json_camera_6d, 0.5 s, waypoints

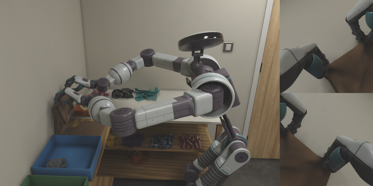R -514 -33 1830, -87 43 25, -50 -74 -46, 2, tips 24 38 153, 30 60 154, 5 62 156. L -522 50 1655, -86 44 26, 49 84 22, 0, tips 21 -41 153, 31 -61 154, 6 -60 154. Base. Camera 1815, 0 -91 -41
{"right": {"position": [-0.514, -0.033, 1.830], "rotation": [0.012, 0.520, -0.854, -0.500, -0.736, -0.456], "gripper": 0.002, "thumb": [0.024, 0.038, 0.153], "index": [0.030, 0.060, 0.154], "middle": [0.005, 0.062, 0.156]}, "left": {"position": [-0.522, 0.050, 1.655], "rotation": [0.125, -0.323, 0.938, 0.495, 0.840, 0.223], "gripper": 0.000, "thumb": [0.021, -0.041, 0.153], "index": [0.031, -0.061, 0.154], "middle": [0.006, -0.060, 0.154]}, "base": [0.000, 0.000, 0.000]}

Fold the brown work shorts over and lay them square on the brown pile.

{"right": {"position": [-0.524, -0.025, 1.834], "rotation": [0.012, 0.521, -0.853, -0.499, -0.737, -0.457], "gripper": 0.000, "thumb": [0.025, 0.071, 0.141], "index": [0.028, 0.039, 0.144], "middle": [0.007, 0.049, 0.148]}, "left": {"position": [-0.533, 0.059, 1.658], "rotation": [0.125, -0.322, 0.938, 0.493, 0.841, 0.223], "gripper": 0.000, "thumb": [0.026, -0.074, 0.140], "index": [0.029, -0.040, 0.145], "middle": [0.007, -0.050, 0.149]}, "base": [0.000, 0.000, 0.000]}
